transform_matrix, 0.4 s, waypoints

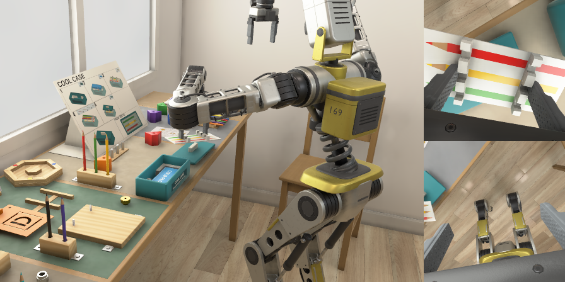R 401 -37 399, 0 0 -100, 0 -100 0, 110. L 343 315 99, -8 6 -100, 14 99 5, 85. Base. Camera -841 1217 654, 72 -60 -36, -62 -78 6
right matrix: 1.000 0.000 0.002 0.401 0.000 -1.000 -0.002 -0.037 0.002 0.002 -1.000 0.399; gripper: 0.110
left matrix: -0.987 0.139 -0.078 0.343 0.135 0.989 0.062 0.315 0.086 0.051 -0.995 0.099; gripper: 0.085
base: 0.000 0.000 0.000

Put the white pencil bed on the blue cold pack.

right matrix: 1.000 0.000 0.000 0.401 0.000 -1.000 0.000 -0.040 0.000 0.000 -1.000 0.399
left matrix: -0.987 0.140 -0.080 0.345 0.135 0.989 0.064 0.313 0.088 0.052 -0.995 0.099; gripper: 0.075
base: 0.003 0.000 0.037
